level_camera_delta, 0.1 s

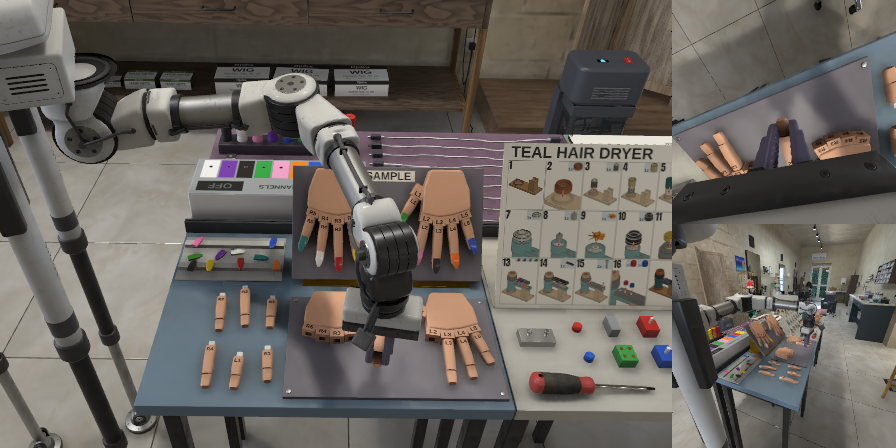R 77 740 574, -1 100 1, -99 -1 16, 15. Base. Camera 1665, 1 64 77, 100 -2 0

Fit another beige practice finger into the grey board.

R555502495500501499485
